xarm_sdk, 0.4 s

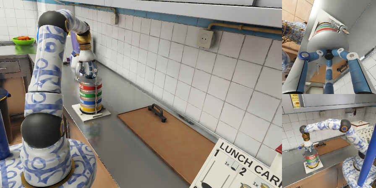R 387 433 229, 13 -5 -99, 99 -1 13, 18, tips 0 -16 145, 14 9 145, -16 10 146. Base. Camera -12 -524 600, 57 71 -41, 80 -59 10
arm.set_servo_cartesian([386.9, 433.1, 228.7, 172.3, 2.7, 88.9])
arm.set_gripper_position(109)
arm.move_thumb(0.0, -15.9, 145.1)
arm.move_index(13.8, 9.3, 145.3)
arm.move_middle(-15.9, 10.1, 145.7)
base.move(0.0, 0.0, 0.0)

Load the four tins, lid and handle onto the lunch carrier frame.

arm.set_servo_cartesian([386.3, 432.5, 225.7, 172.2, 2.6, 88.9])
arm.set_gripper_position(107)
arm.move_thumb(0.0, -16.8, 145.0)
arm.move_index(15.0, 9.4, 145.5)
arm.move_middle(-16.9, 10.4, 145.8)
base.move(-0.1, 0.0, 0.0)
